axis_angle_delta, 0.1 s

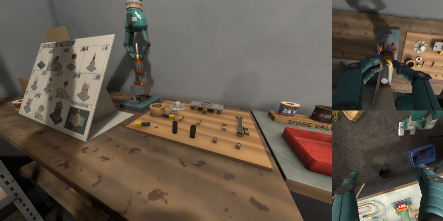R 304 -357 194, 0 0 -100, 0 100 0, 126, tips 0 -75 146, 12 74 147, -12 74 147. L 480 529 218, 0 1 -100, 36 -93 -1, 17, tips 0 16 144, 12 -18 146, -12 -17 146. Base. Head 44 23. Camera 174 65 194, 66 65 -39, 70 -71 0

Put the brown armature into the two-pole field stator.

right position: 0.0 0.0 0.0
left position: 0.0 0.0 -0.3; rotation: 1.00 -0.05 0.04 0.4; gripper: 0.2; thumb: 0.0 -3.4 -2.0; index: 0.0 2.7 -1.3; middle: 0.0 2.8 -1.4
base: 0.0 0.0 0.0
